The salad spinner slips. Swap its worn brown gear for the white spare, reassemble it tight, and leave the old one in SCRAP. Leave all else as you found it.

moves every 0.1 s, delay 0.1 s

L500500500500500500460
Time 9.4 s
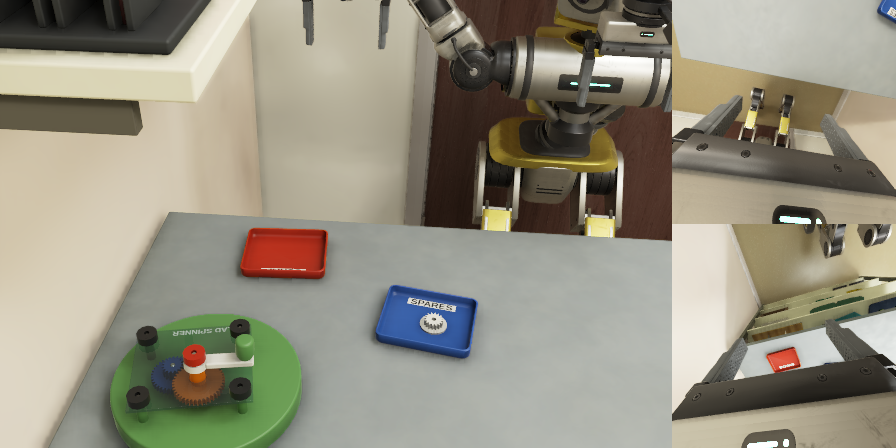C535 R508606535500600500599500486110e528578598 L609611487500600500401500514110e660579532

R500505500 L505502500500499500460
R501513501e488510506 L512504500500499500460e518495498
R501527502e482517511 L521506500500498500468e529493498
R501541502 L529509500500497500500e536492499
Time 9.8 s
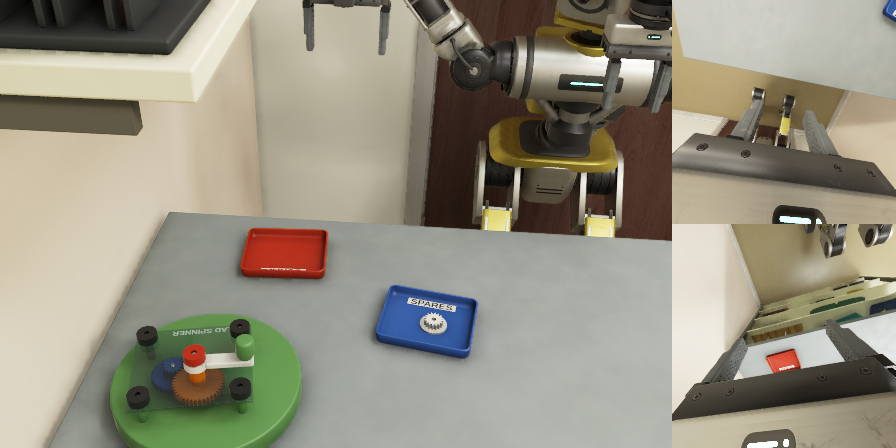C535 R508613535500600500599500486110e524582601 L614613487500600500401500512038e667577531

R502553503 L534510500500496500500e540494498
R502562503 L535510500500496500500
R502567503 L534510500500496500500
R502568504e485523510 L534510500500496500500e537502500
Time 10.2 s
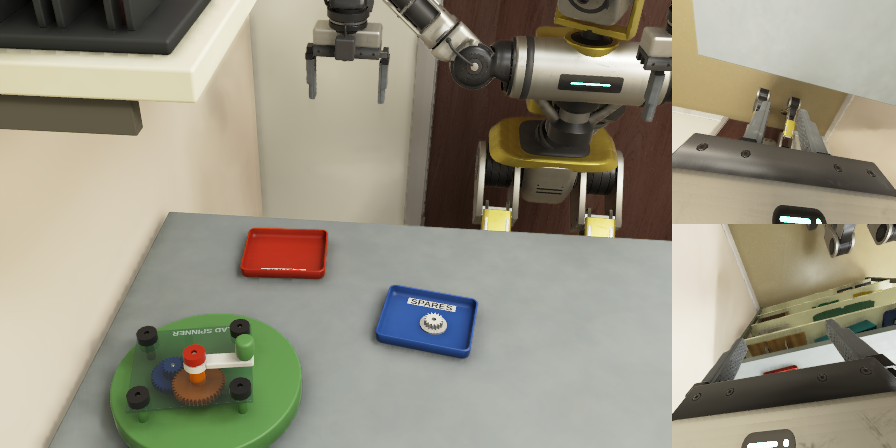C535 R509639536500600500599500486110e516592607 L629617487500600500400500506038e684575532

R502567504e489519507 L535510500500496500500e537505498
R502567504e489517503 L535511500500496500500e534504502
R502567504e489516498 L534510501501497500500e533506502
R502567504e489515494 L535510501501497499500e534511499
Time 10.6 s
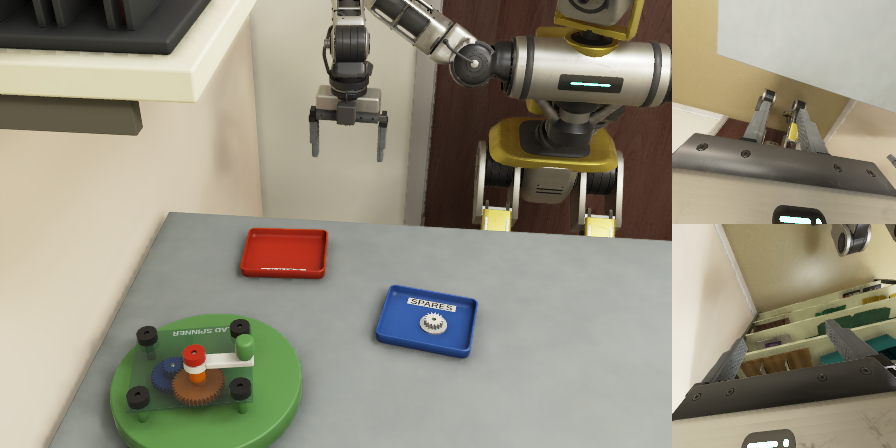C535 R510673538500600500599500487110e511600609 L646622487499600500400499500038e700577532

R503566505 L535511500500496499500e532511502
R505566507 L534511500500496500500e531510504
R508566510 L534510500500496500500e532515502
R511565513 L535510500500496500500
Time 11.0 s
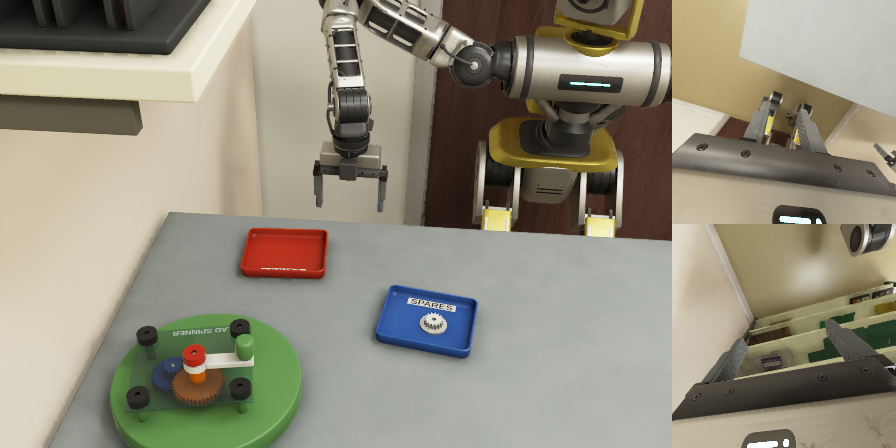C535 R513703542500600500599500487110e506608603 L662627487499600500400499494038e715583533

R514562517 L535510500500496499500
R518559522 L534510500500496499500
R523556527 L534511500500496500500
R527552531 L535511500500497500500e527521506
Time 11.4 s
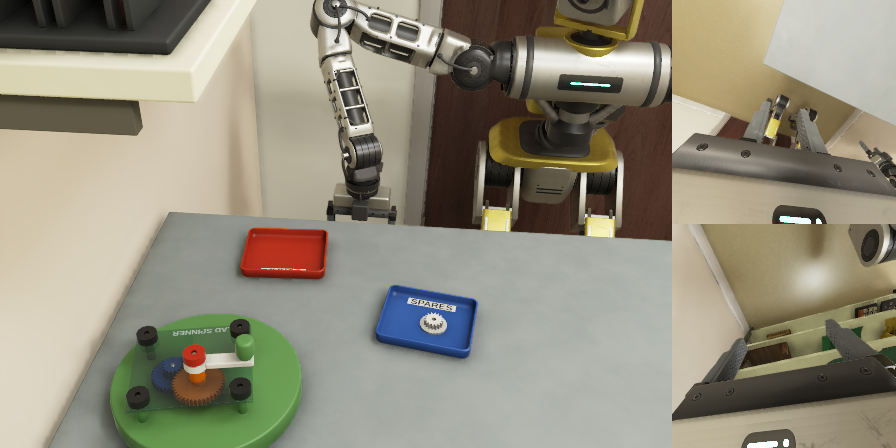C535 R522729552500600500599500486110e501620598 L677632487500600500401500488038e727589536

R530548535 L535510500500497500500
R534544538 L535511500501496500500
R536538540 L534510501500496499500
R538533542 L534510500500496499500
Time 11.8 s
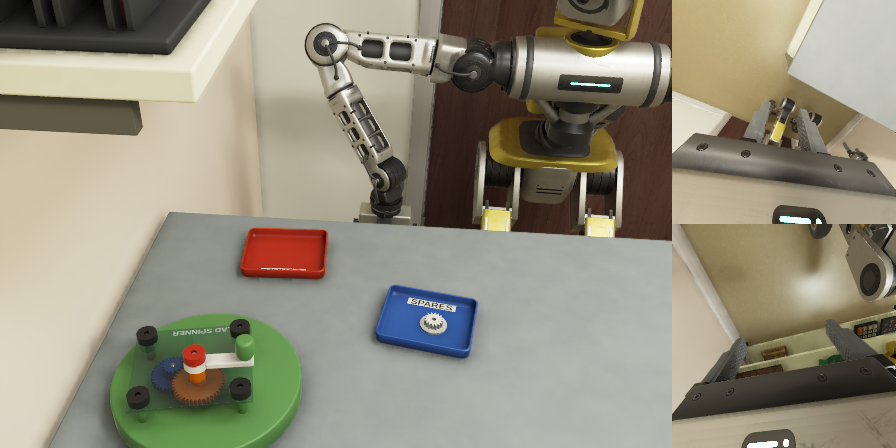C535 R537747570500600500599500486110e499635597 L692637488500600500402500482038e737599540

R537528541 L530509500500497500500
R533523537 L523507500500498500500e513517505
R525517529 L513504500500498499500
R517512519 L505502500
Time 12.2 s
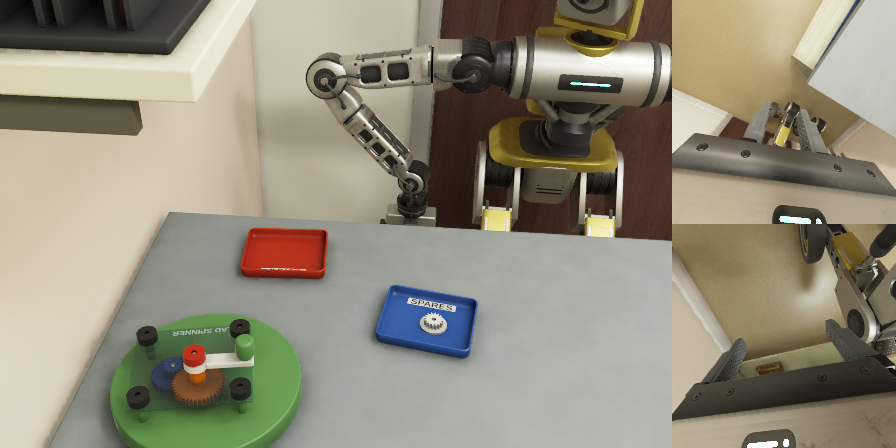C535 R550756585500600500599500486110e500650599 L701639488500600500402500479038e743605542

R509507510
R503502504
R501500501
hold
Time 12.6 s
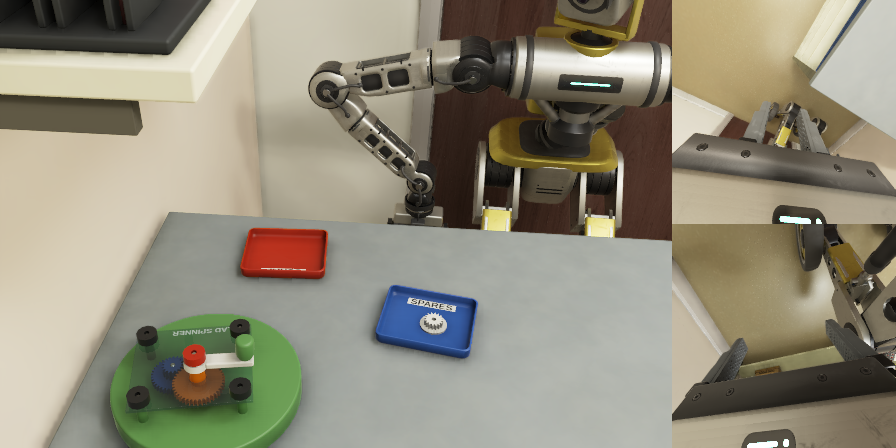C535 R552758587500600500599500486110e501653600 L701639488500600500402500479038e743605542

L500500500
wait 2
R500501500e501499502 L500501500e502498500
Re502498502 Le503496500
Re503498502 Le503494500
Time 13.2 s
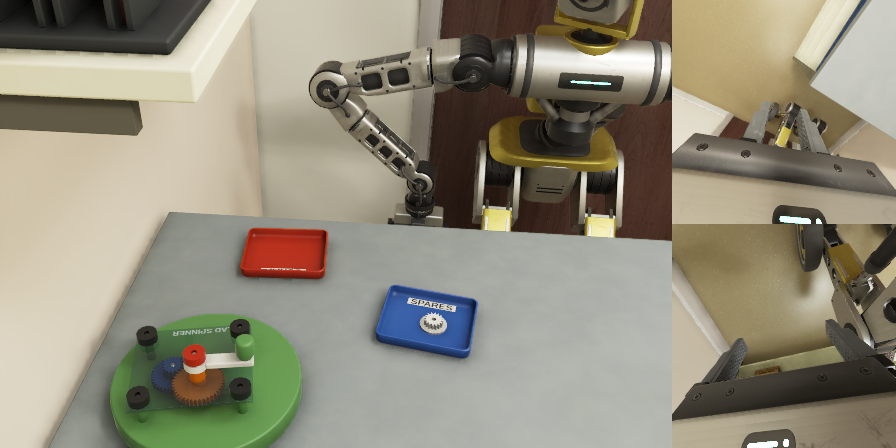C535 R552758587500600500599500486110e502653600 L701639488500600500402500479038e744604542

R499501499e503498502 Le503493501
Re504497501 Le503491501
Re504496501 Le504490501
Re505496502 Le504490501
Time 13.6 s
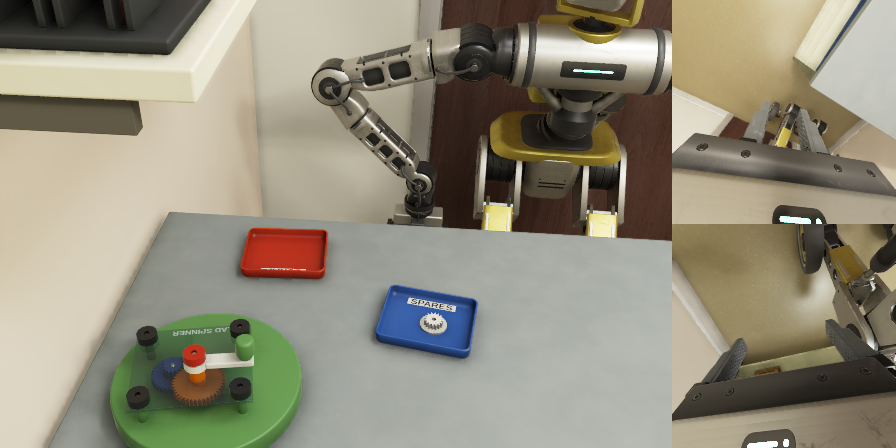C535 R552758586500600500599500486110e503652601 L701639488500600500402500479038e745600542

Re506496502 L500501500e504489500
Re506495501 Le504488500
Re507495501 Le503487501
Re507495501 Le503488501
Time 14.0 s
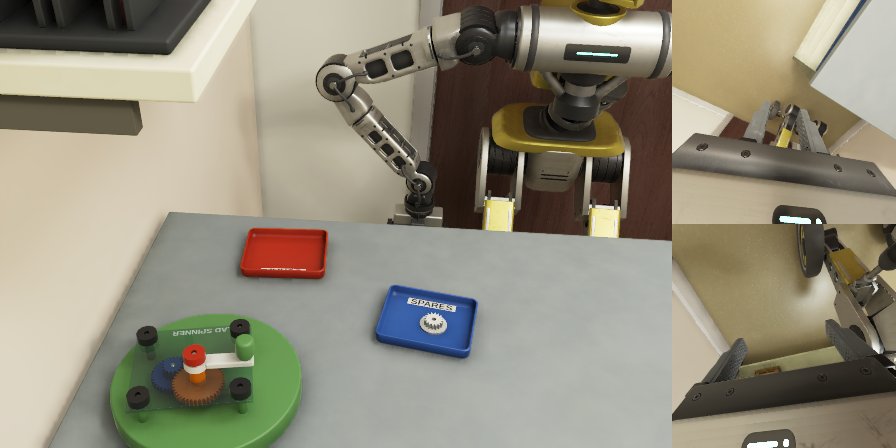C535 R552758586500600500599500486110e506649601 L701640488500600500402500479038e746595543

Re507494500 Le503488500
Re507494500 Le503487500
Re508494500 Le502486500
Re508494500 Le502486500
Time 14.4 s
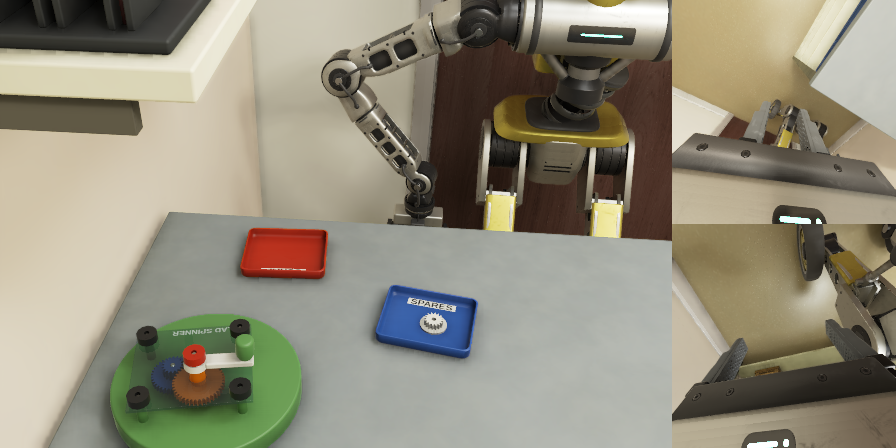C535 R552758586500600500599500487110e509647602 L701640488500600500402500479038e747589542

Re508494500 Le502486500
Re508494500 Le502486500
R500499500e508494499 L500499500e501487499
Re506495499 Le501490499
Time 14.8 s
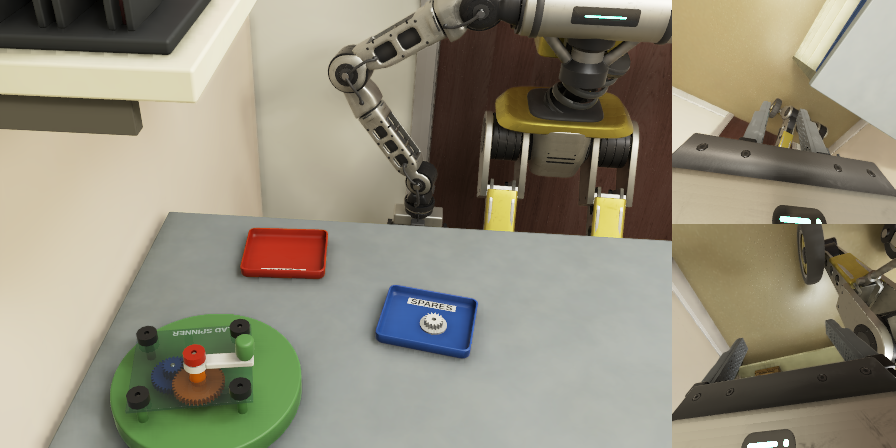C535 R552758586500600500599500486110e513644601 L701639488500600500402500479038e748583542

Re505496499 Le501492500
R500499500
Re502497500 Le500496500
L500499500
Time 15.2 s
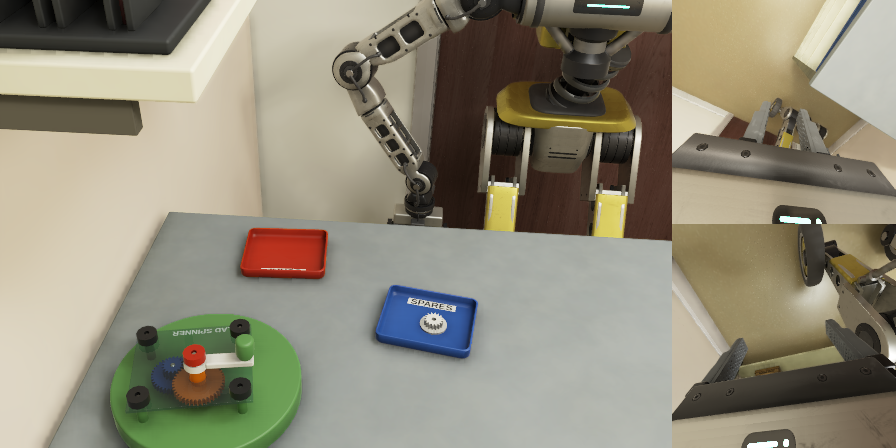C535 R552758586500600500599500487110e514643601 L701639488500600500402500479038e748581542

hold
hold
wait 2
R501500500
R502500499500501500500
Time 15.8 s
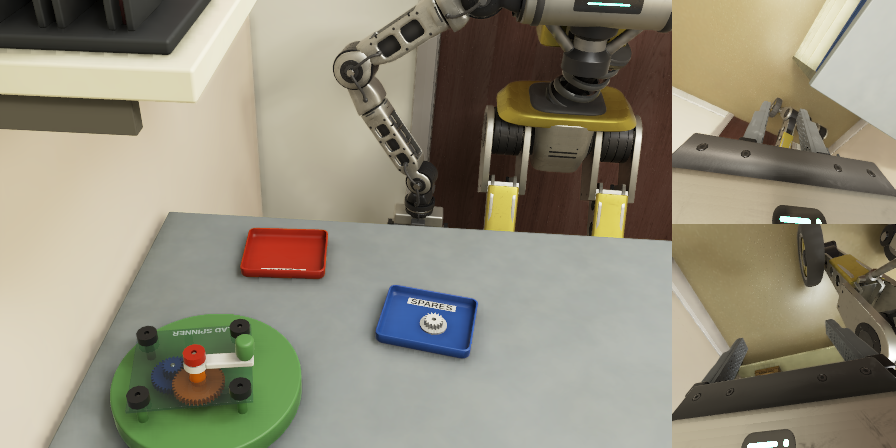C535 R552758586500600500599500486110e515643601 L701639488500600500402500479038e748580542

R504501499e504502505
R506502498499502500500e507504510
R508502498499503500500e508506512
R508502498500504501500e510507514
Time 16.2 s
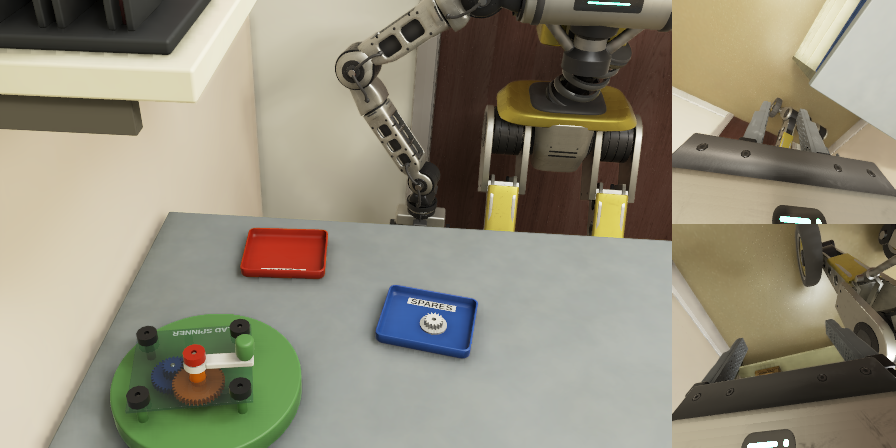C535 R554758586500600499599500484110e517645605 L701639488500600500402500479038e748580542

R506502499500505501500e512507517
R504502501501506502500e514506521
R503502503501507502500e516507523
R502503503501506502500e519507525
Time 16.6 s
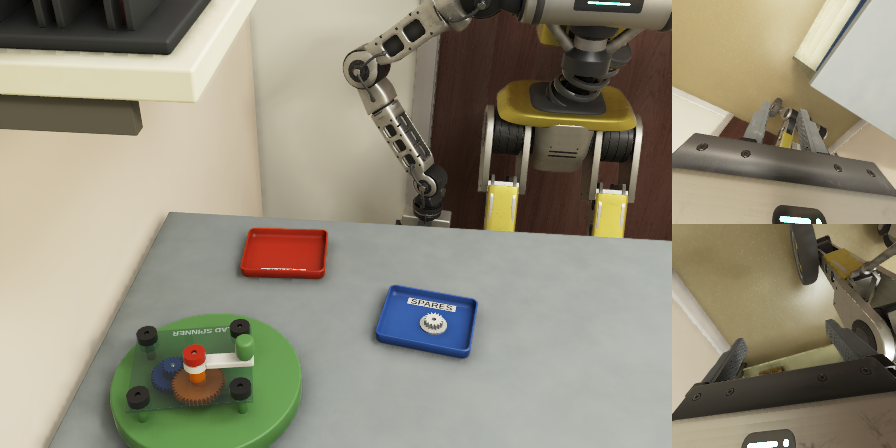C535 R556759586498600500597502476110e523648613 L701639488500600500402500479038e748580542

R502504501501504501500e524508525
R503505497500502500500e529509525
R505507493498498500500e534511524
R506509492497496499500e538512521
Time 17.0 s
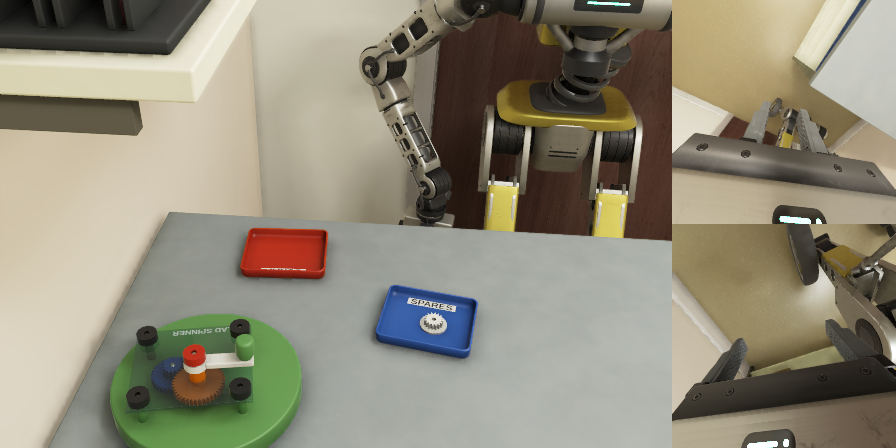C535 R558761585497600501596503471110e535652624 L701639488500600500402500479038e748580542

R506509494498495498500e540511518
R505509498498494499500e540509515
R503508503499494499500e538507513
R502507508500495500500e536504511
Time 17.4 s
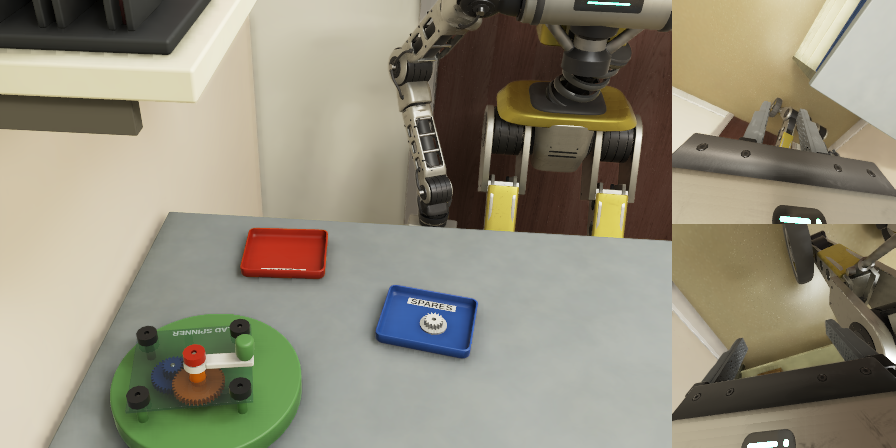C535 R560765584499600498598500479110e552656631 L701639488500600500402500479038e748580542

R501506512500496500500e532502509
R501506514501496500500e528501507
R501505514501497500500e523500505
R501503512501498500500e517500504
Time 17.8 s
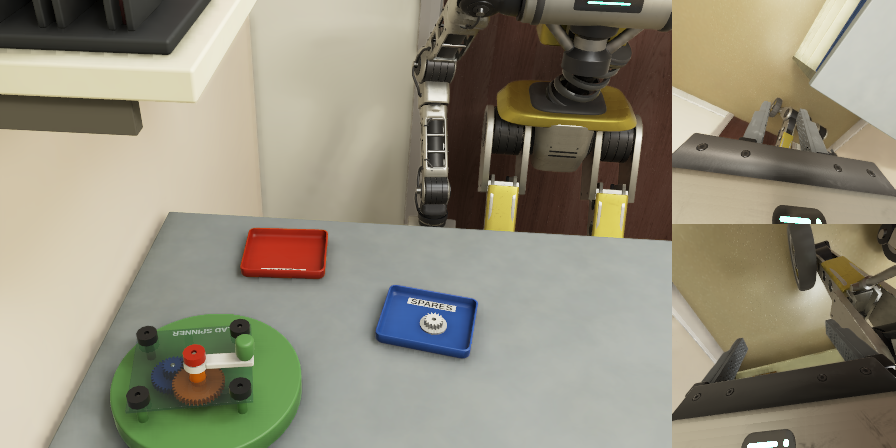C535 R561768590500600499599500485110e565656634 L701639488500600500402500479038e748580542

R501502509e511500503
R501501504e506500501
Re502500500
hold
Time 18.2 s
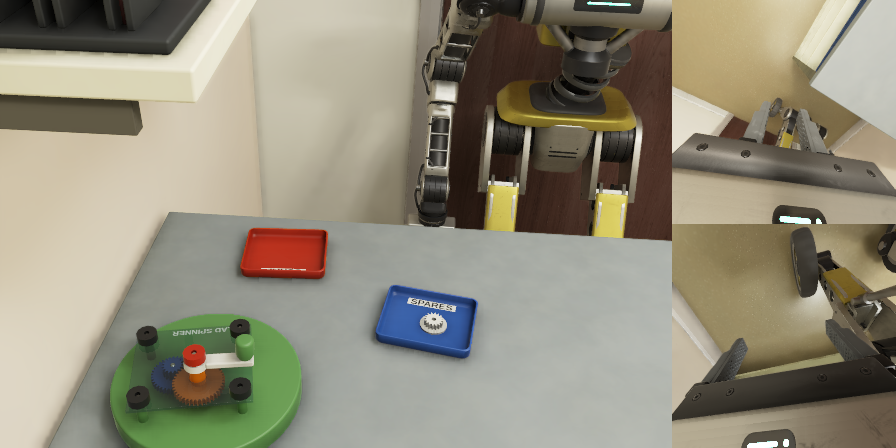C535 R561769592500600500599500486110e568656635 L701639488500600500402500479038e748580542

hold
hold
B500500497
B500500492
B500500485
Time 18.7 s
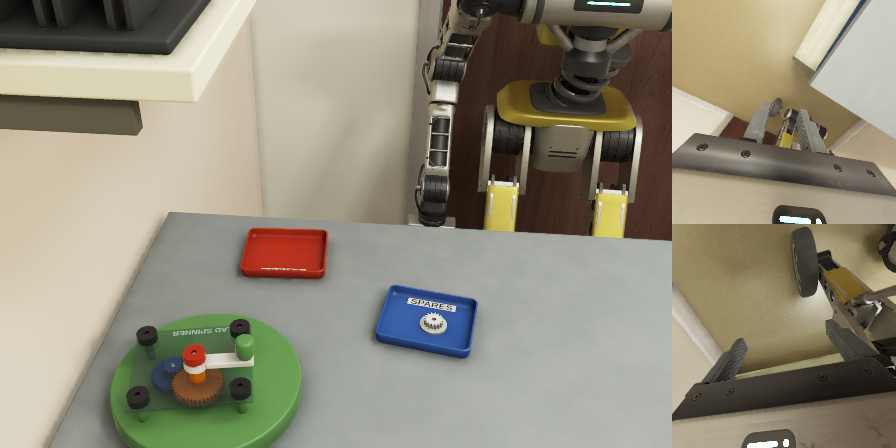C535 R561769593500600500599500485110e568656636 L700639487500600500402500479038e748580541

B500500478
R500500501 B500500471
L499500499 B500500465
B500500459
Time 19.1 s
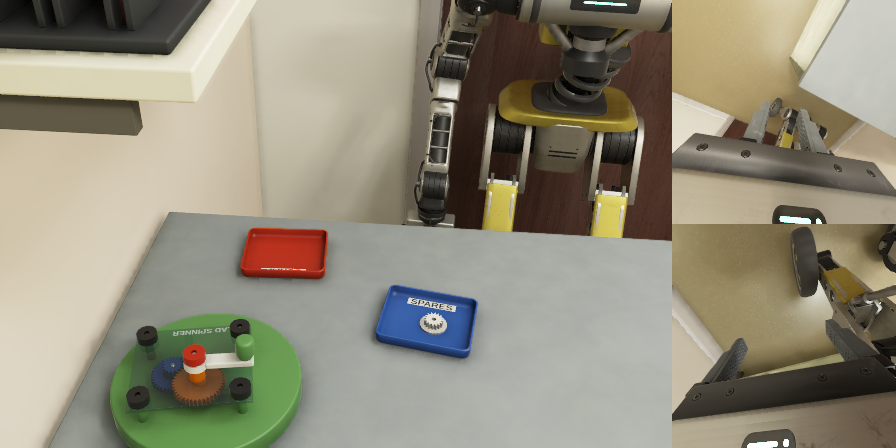C535 R561769599500600500597500476110e572656641 L690639481500600500401500488038e743580531

B500500453
B500500447
B500500442
B500500438
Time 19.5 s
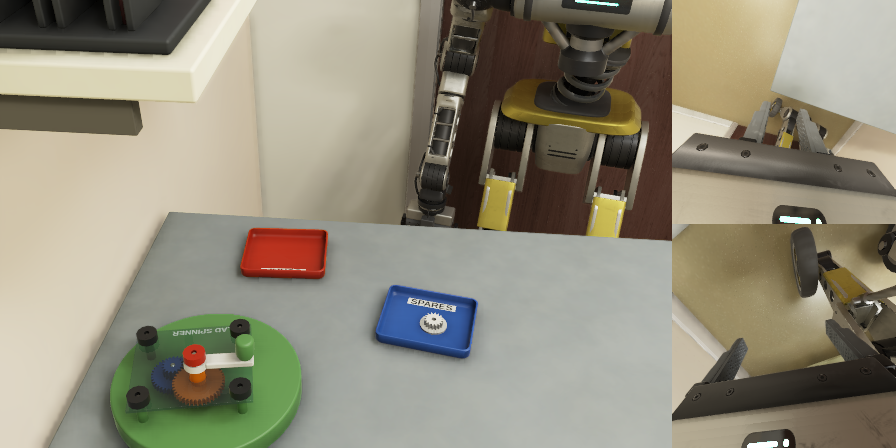C535 R563769608500600500593500463110e580656649 L674639474500600500400500502038e731580513

B500500434
B500500429
L499500500 B500500426
B500500423
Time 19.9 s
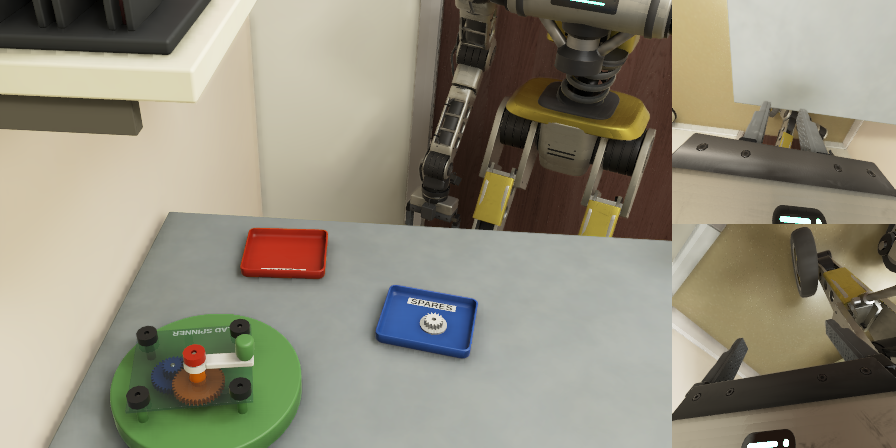C535 R567769622500600500583500445110e593656659 L649639467500600500403500523038e711580493

B500500421
B500500419
B500500418
B500500417
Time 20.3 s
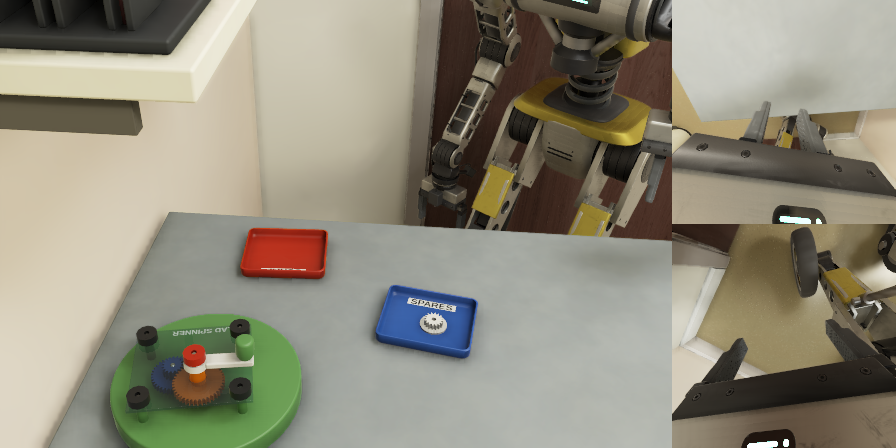C535 R576769636500600500567500426110e611656666 L617639466500600500411500546038e684580476

B500500417
B500500417
B500500418
B500500420
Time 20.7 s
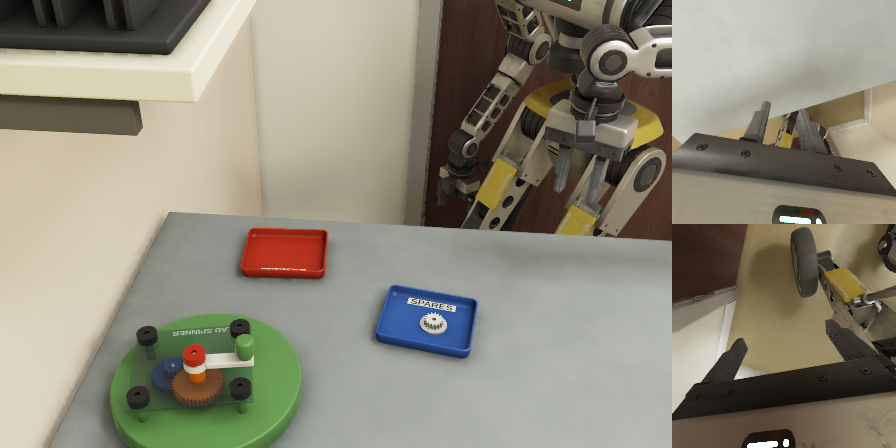C535 R590769650500600500544500410110e630656668 L581639475500600500428500569038e653580466

B500500422
B500500425
B500500428
B500500432
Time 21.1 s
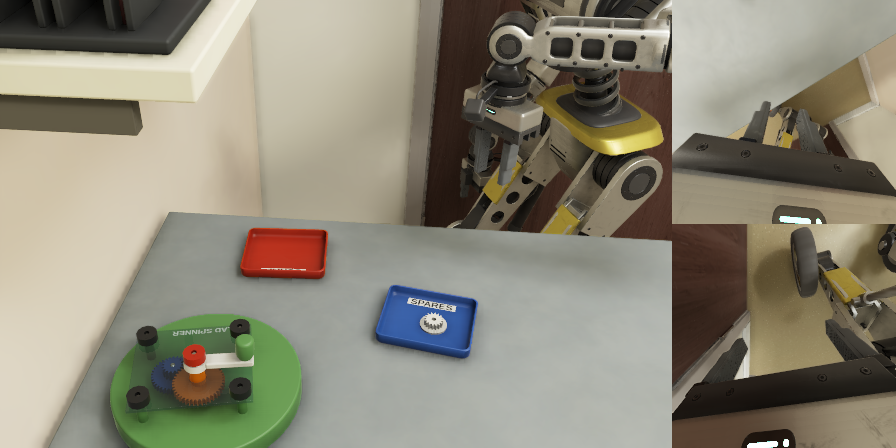C535 R605769657500600500522500402110e647656666 L555639490500600500446500584038e623580464

B500500436
B500500441
B500500446
B500500451
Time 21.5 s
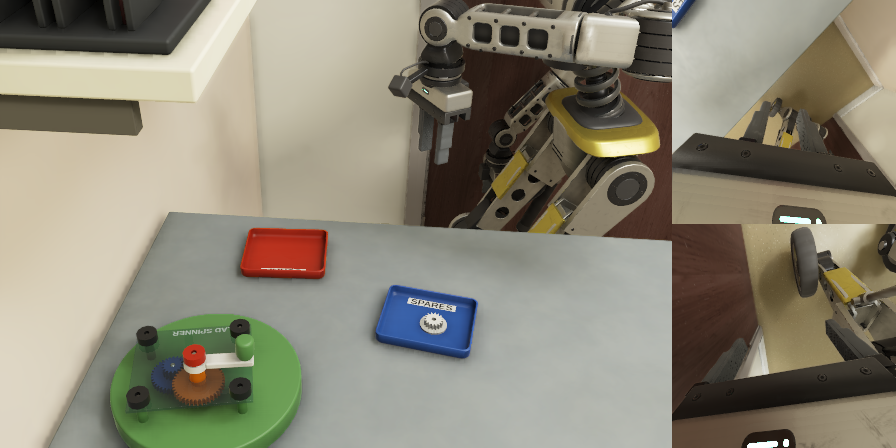C535 R617769661500600500503500400110e660656662 L538639505500600500462500593038e599580468

L501500499 B500500456
B500500463
B500500469
B500500476
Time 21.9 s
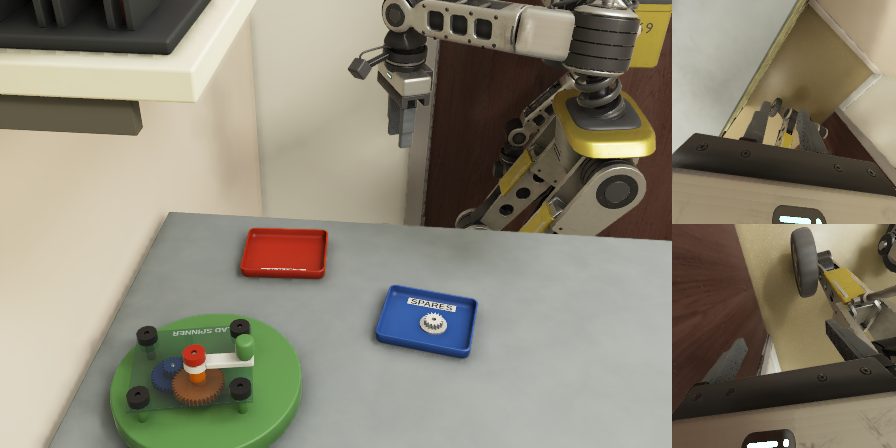C535 R624769662500600500492500400110e668656658 L529639515500600500472500596038e585580472

B500500482
L501500499 B500500489
B501500496
L500500500 B507500500
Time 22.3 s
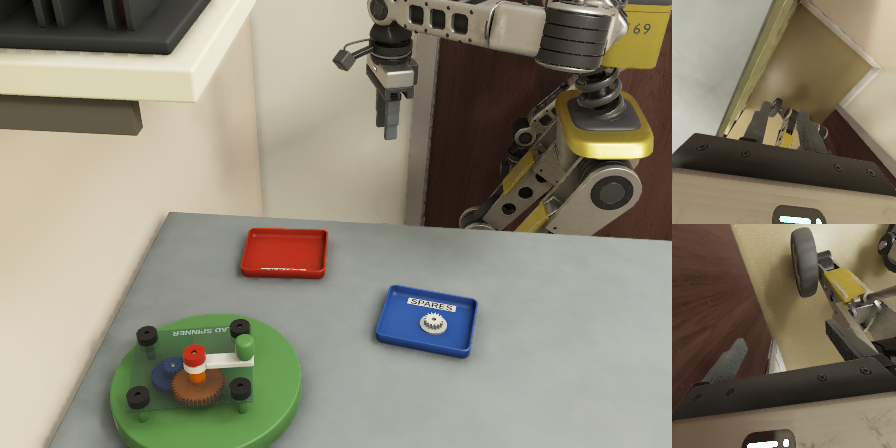C535 R627769662500600500488500401110e670656656 L525639520500600500477500597038e580580474

R499500500 B520500500
R499500500 B534500499
B546500499
B554500500
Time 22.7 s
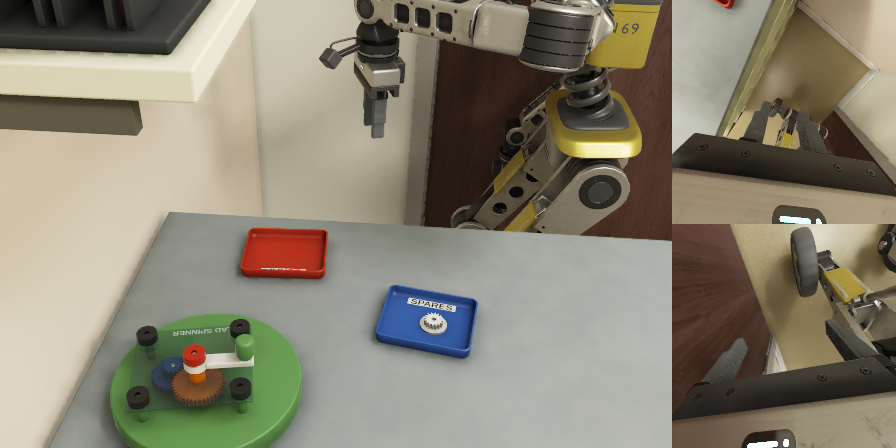C535 R617769663500600500488500401110e657656658 L515639522500600500477500597038e567580476

B559500500
B560500499
B557500499
B551500499
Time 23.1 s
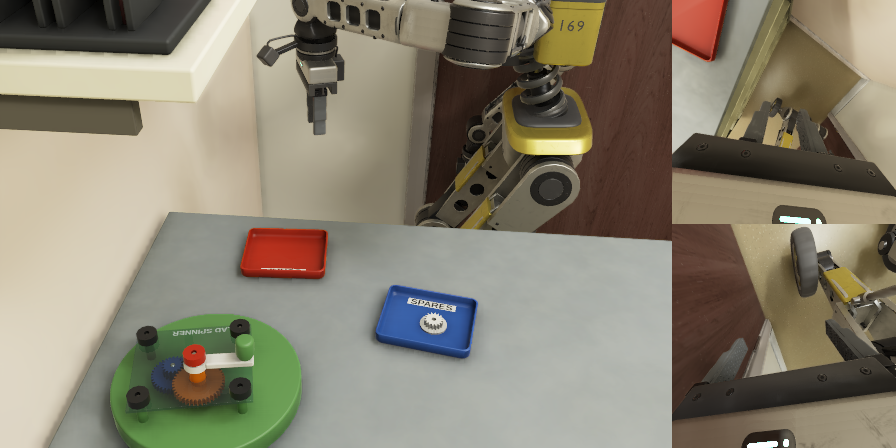C535 R591769666500600500487500401110e631656661 L489639525500600500477500597038e541580479

R500500500500499500500 B541500500
B529500500
R501500500500500500500 B515500500
B505500503
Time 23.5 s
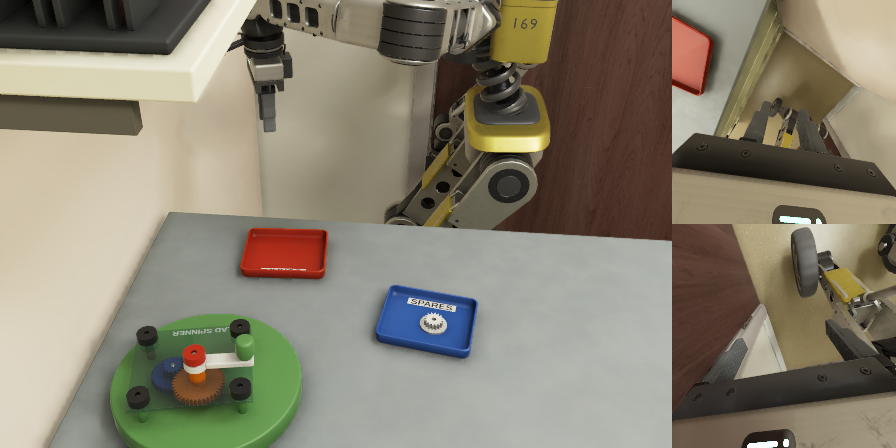C535 R575769668500600500488500401110e617656663 L472639527500600500477500597038e527580481

B503500512
B507500526
R499500500 L500501499 B512500539
B515501551
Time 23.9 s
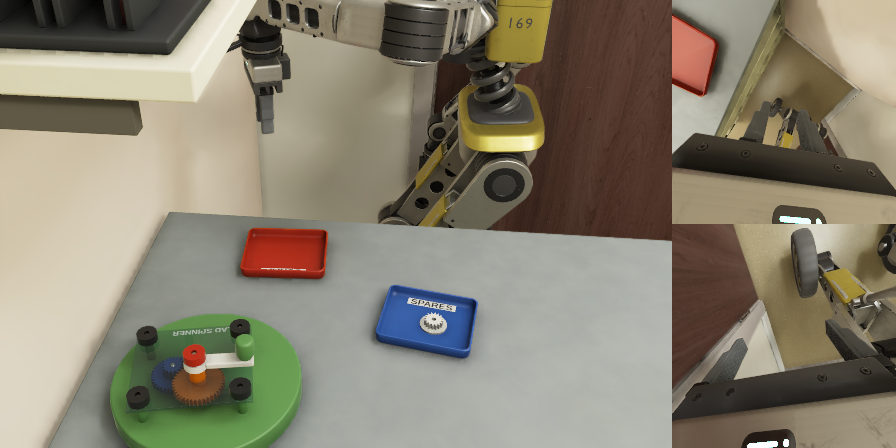C535 R567769668500600500495500400110e610656666 L475639520500600500470500595038e533580477

R499500500 B518501560
L500500499 B521501567
B522501572
B522502574
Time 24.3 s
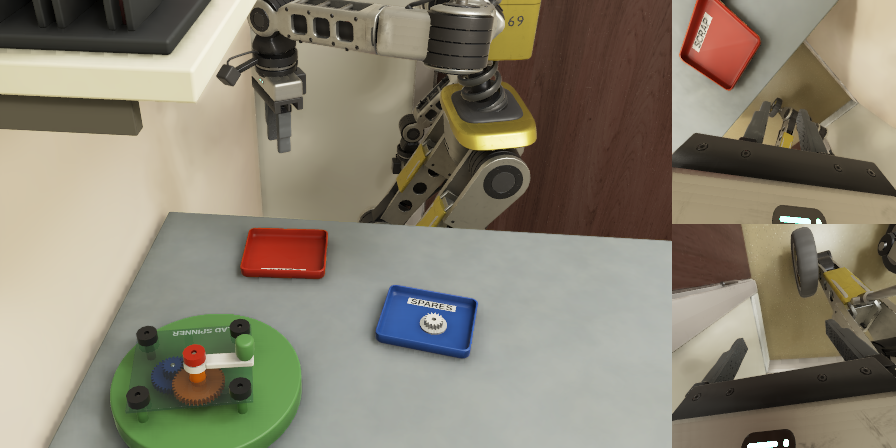C535 R547769666500600500512500401110e587656671 L483639504500600500454500589038e550580471

B522502573
B521501569
B519501563
B516501555
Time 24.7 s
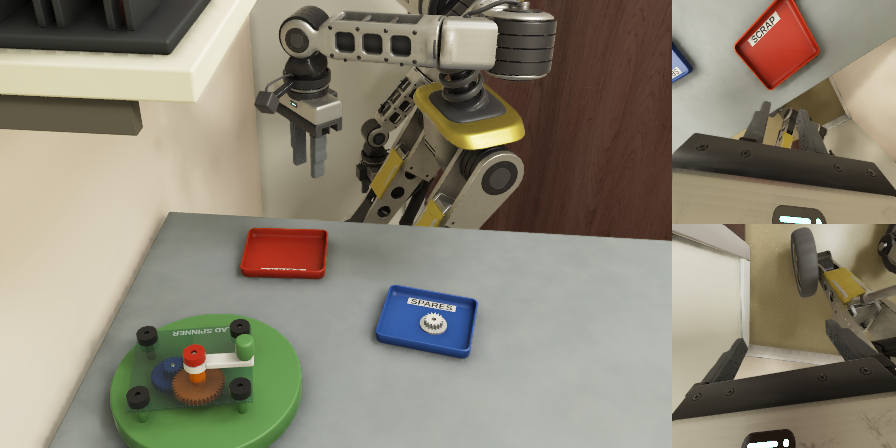C535 R522769657500600500536500407110e563656672 L498639484500600500434500575038e569580468

B513501544
B510500532
L500499501 B506500519
L499499501 B504500507
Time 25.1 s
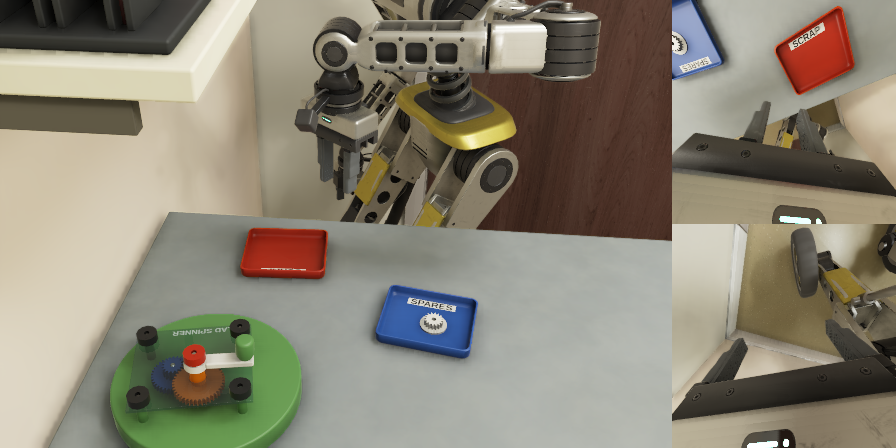C535 R512769651500600500545500411110e551656670 L506639476500600500427500568038e578580469

R501500500 B511500500
B526500499
R499500500 B541500500
L498502499 B551500501
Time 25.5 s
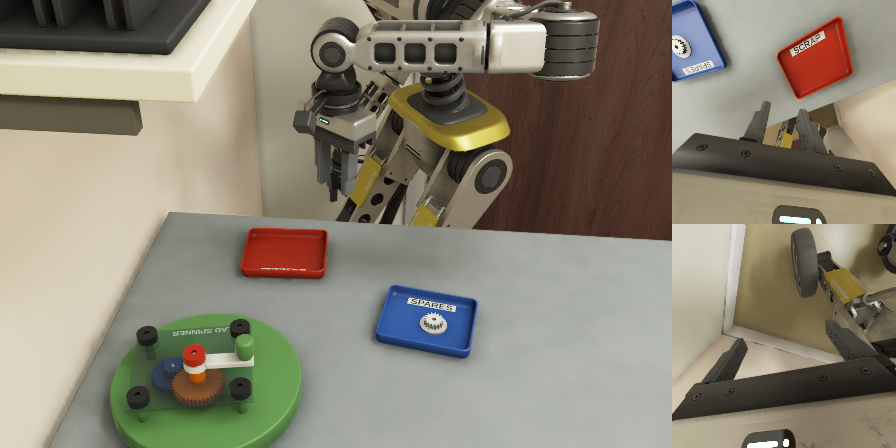C535 R505769648500600500545500411110e542656665 L500639473500600500427500568038e569580464

B554500501
R500500500 B550500500
B541500500
B527500500
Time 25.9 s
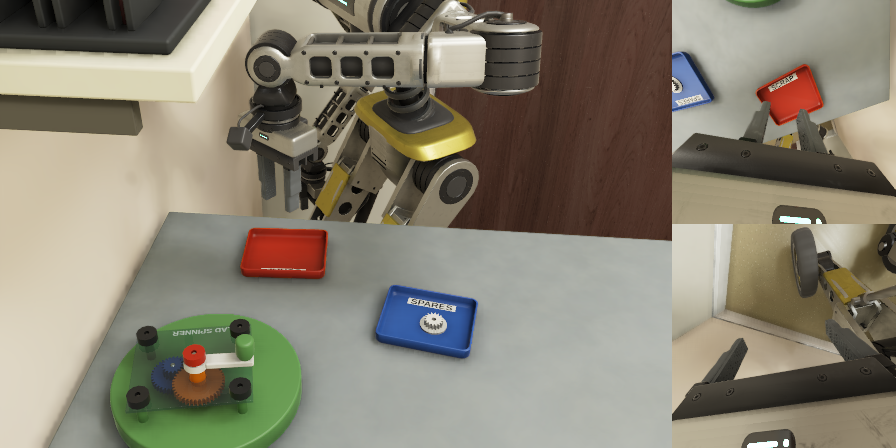C535 R485769637500600500546500411110e522656655 L479640463500600500427500568038e549580454

B511500500
hold
hold
hold
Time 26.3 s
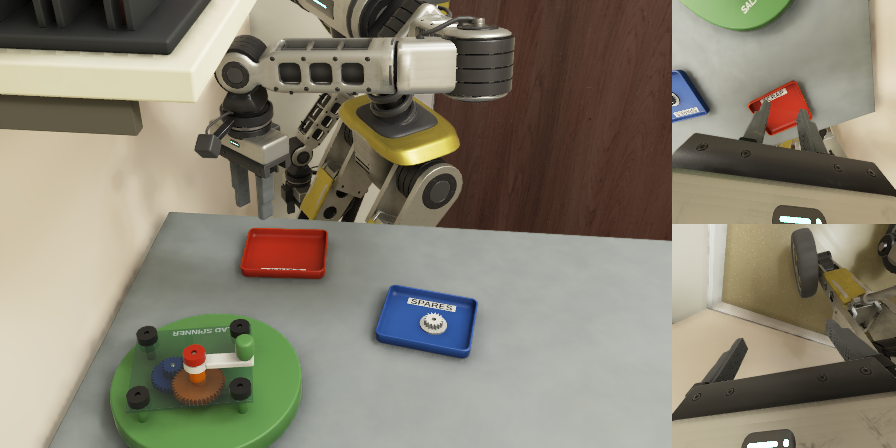C535 R481769635500600500546500411110e520656654 L475639461500600500427500568038e547580453

hold
hold
L499499496500493500500
L497499490501485499500e498506498
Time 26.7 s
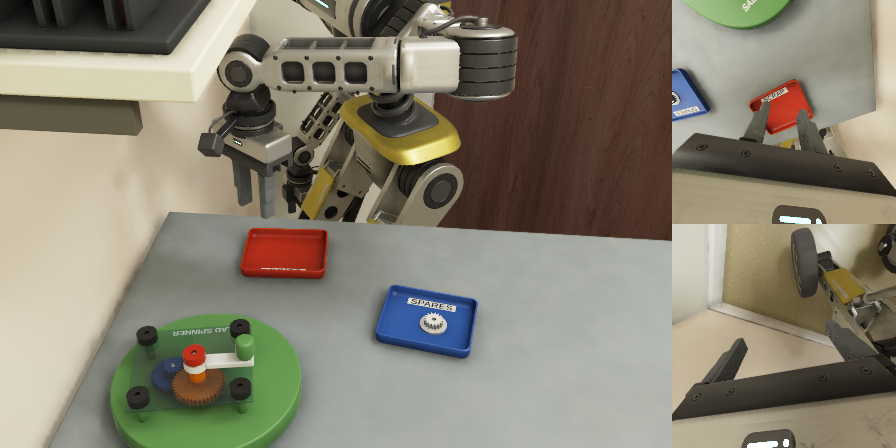C535 R481769635500600500546500411110e520656654 L475639459500600500422500562038e547580453

L495498481502473499500e495510497
L493498474502462499500
L492497470502455500500
L491496468502451500500e492504498
